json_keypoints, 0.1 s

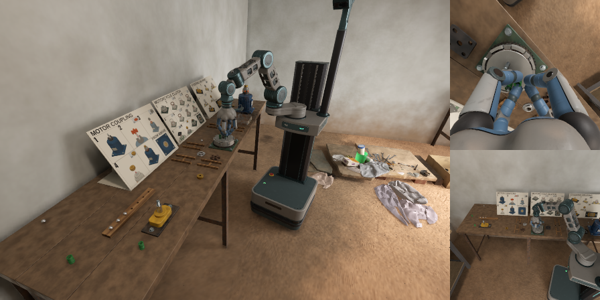R 576 -230 92, 0 0 -100, 96 27 0, 12, tips 0 -19 157, 10 0 153, 0 12 153, -21 0 158. Base. Camera 1525 419 617, -72 -50 -49, -57 82 -1
{"arm": {"points": [575.7, -230.0, 212.4, 561.0, -234.4, 92.4, 591.4, -225.9, 92.5], "thumb": [0.0, -18.5, 157.4], "index": [10.0, 0.0, 153.1], "middle": [0.0, 12.0, 153.2], "ring": [-20.7, 0.0, 158.1]}, "base": [0.0, 0.0, 0.000]}

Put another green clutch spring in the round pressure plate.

{"arm": {"points": [574.8, -229.5, 207.3, 565.8, -232.4, 87.3, 585.1, -226.9, 87.4], "thumb": [0.0, -11.2, 154.2], "index": [7.1, 0.0, 151.7], "middle": [0.0, 8.7, 151.8], "ring": [-4.8, 3.0, 150.9]}}
